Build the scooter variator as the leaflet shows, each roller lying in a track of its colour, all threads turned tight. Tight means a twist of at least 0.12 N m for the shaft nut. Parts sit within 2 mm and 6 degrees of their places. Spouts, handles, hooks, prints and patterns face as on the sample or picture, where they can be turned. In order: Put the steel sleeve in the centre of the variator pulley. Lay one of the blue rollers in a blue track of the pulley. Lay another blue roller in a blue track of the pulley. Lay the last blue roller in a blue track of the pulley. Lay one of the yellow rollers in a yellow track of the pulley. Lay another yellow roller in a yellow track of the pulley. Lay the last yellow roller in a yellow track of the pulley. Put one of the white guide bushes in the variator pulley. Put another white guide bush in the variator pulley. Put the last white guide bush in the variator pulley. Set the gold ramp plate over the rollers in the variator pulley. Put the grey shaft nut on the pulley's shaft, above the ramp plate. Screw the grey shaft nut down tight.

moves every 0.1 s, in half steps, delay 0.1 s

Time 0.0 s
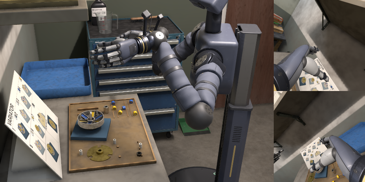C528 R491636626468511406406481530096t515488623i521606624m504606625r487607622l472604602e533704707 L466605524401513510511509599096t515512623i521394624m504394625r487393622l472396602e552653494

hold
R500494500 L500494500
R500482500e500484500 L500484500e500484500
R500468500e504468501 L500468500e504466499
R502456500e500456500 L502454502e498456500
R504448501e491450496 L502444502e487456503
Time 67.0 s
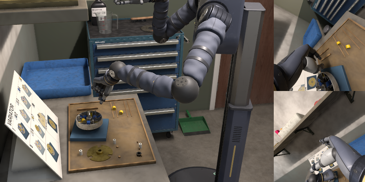C528 R491586626468511406406481530096t515488623i521606624m504606625r487607622l472604602e533654707 L461687584464593494528505404007t515469624i516437625m507456573r490460565l478461559e541636509

L551532580498516512500
L545534572498514510500
L534540554498510508500
L523544537499508506500
L513538519
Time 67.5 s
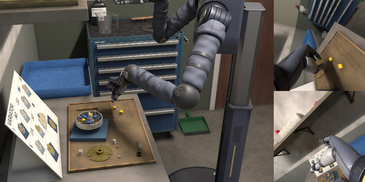C528 R491586626468511406406481530096t515488623i521606624m504606625r487607622l472604602e533654707 L472697602454589497515505401007t515469624i516437625m507456574r490460566l478461559e543647516

L505528507
L500518500
L500510500
hold
L500502500
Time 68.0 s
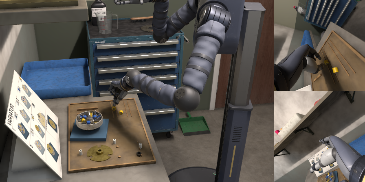C528 R491586626468511406406481530096t515488623i521606624m504606625r487607622l472604602e533654707 L473703604453588498514505401007t515469624i516437625m507456574r490460566l478461559e544650518

hold
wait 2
L500506498t500504500i499496500
L500512498
L502520498500498502500
L502524498
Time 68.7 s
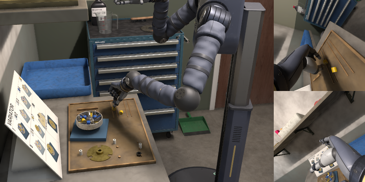C528 R491586626468511406406481530096t515488623i521606624m504606625r487607622l472604602e533654707 L473704604454589497514505401011t515472624i515435625m507456574r490460566l478461559e545651519

L500518498
L498510500
L500504500
hold
hold
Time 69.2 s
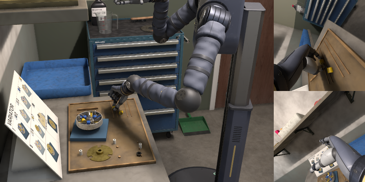C528 R491586626468511406406481530096t515488623i521606624m504606625r487607622l472604602e533654707 L473708604453588497515505401012t515473624i515434625m507456574r490460566l478461559e546652519

hold
Lt500496500i501505500
hold
Lt500496500i501505500
Lt500497500i500505500
Lt500497500i500505500
Lt500497500i500505500
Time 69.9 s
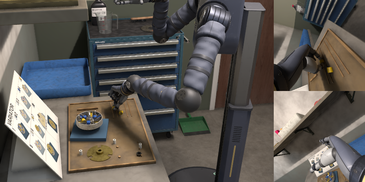C528 R491586626468511406406481530096t515488623i521606624m504606625r487607622l472604602e533654707 L473708603453588497515505401005t515468624i516440626m507456574r490460566l478461559e546652519

Lt500499500i500503499
Lt500495498i501507497m500500499r500500499l501500499
Lt501490497i502510496m500500497r500500497l501500497
Lt501488496i502510496
Lm500500497r500500497l501500497
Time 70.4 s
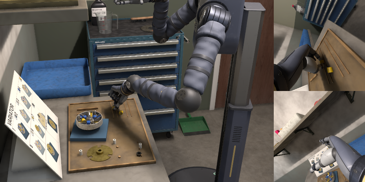C528 R491586626468511406406481530096t515488623i521606624m504606625r487607622l472604602e533654707 L473708603453588497515505401003t515468624i516443625m507456573r490460565l479461558e546652519

L500496500m500500497r500500497l501499498
L500488500m500500497l501499498
L500474500t501490497m500500497r500500497l500500498
L498462498500496500500
L495450495501488496500m500500497r500499497l500500498
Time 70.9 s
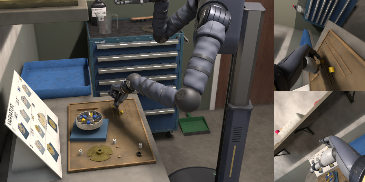C528 R491586626468511406406481530096t515488623i521606624m504606625r487607622l472604602e533654707 L474705603453588497515505401002t515467624i516443625m507456568r490460560l479460554e546651519

L490448488502476490500
L482452476502466488500m500500497r500499498l500499498
L476460467505460487500
L471468460507456485500
L470478457509452484500m500499498r499499499l500499499
